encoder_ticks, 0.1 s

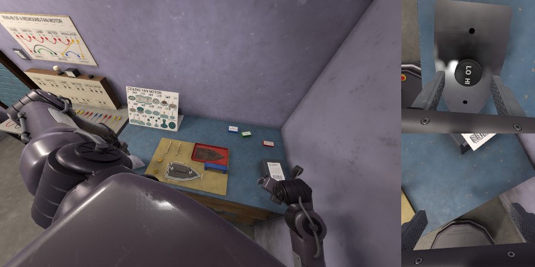R joints -6 11 -23 119 -15 -91 40, 433 -101 237, 34 0 -94, 0 -100 0, 110. L joints 42 87 -115 66 -18 20 19, 164 672 75, 0 0 -100, 91 41 0, 60. Torso joints 933. Head 36 51. Camera 114 48 838, 51 37 -78, 59 -81 0
1985,2178,1783,3402,1883,1012,2508,110,2529,3039,737,2805,1843,2279,2262,60,933,2458,2629

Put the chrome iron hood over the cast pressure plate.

1987,2178,1782,3401,1883,1012,2508,110,2509,3010,731,2777,1869,2286,2285,60,933,2457,2629
